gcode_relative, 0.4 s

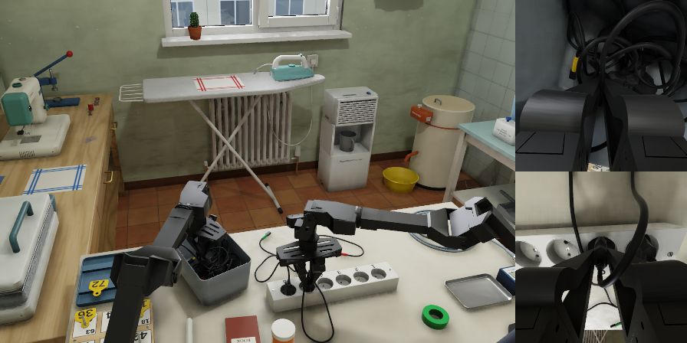R 393 -21 56, 0 -1 -100, 7 100 -1, 13. L 573 198 55, 3 -2 -100, -82 -57 -2, 0. Camera -299 346 789, 83 -28 -48, -32 -95 1

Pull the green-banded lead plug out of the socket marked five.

T1 G91 G1 X0.0 Y0.0 Z0.0 A0.0 B0.0 C0.0 S2.8
T2 G91 G1 X-1.2 Y1.8 Z-1.7 A0.1 B0.7 C8.5 S0.0
